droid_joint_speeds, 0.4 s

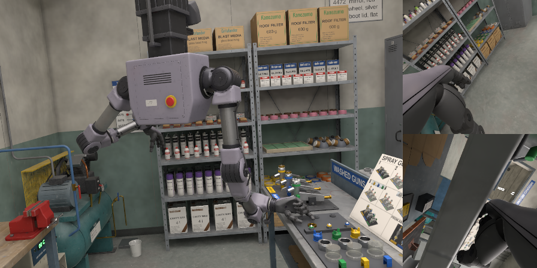R joints -8 3 50 -82 -88 60, 206 -472 28, -64 -75 -18, 74 -66 13, 30, tips 15 15 124, 23 78 126, 5 43 74, -11 40 66, -27 38 59. L joints -15 48 137 28 -76 34, 401 362 283, 0 0 -100, -100 0 0, 96, tips 15 12 123, 26 -105 124, 5 -106 125, -16 -106 122, -40 -102 103. Torso joints 654. Base. Camera -1134 -683 583, 89 44 -13, 43 -90 -8

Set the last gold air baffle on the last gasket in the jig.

[-0.06, 0.01, 0.13, 0.05, 0.04, -0.02, 0.68, 0.000, 0.000, 0.000, 0.000, 0.000, 0.000, 0.000, 0.000, 0.000, 0.000, 0.000, 0.000, 0.000, 0.000, 0.000, 0.00, 0.00, 0.00, 0.00, 0.00, 0.00, 0.00, 0.000, 0.000, 0.000, 0.000, 0.000, 0.000, 0.000, 0.000, 0.000, 0.000, 0.000, 0.000, 0.000, 0.000, 0.000, 0.000, 0.000, 0.000, 0.000]
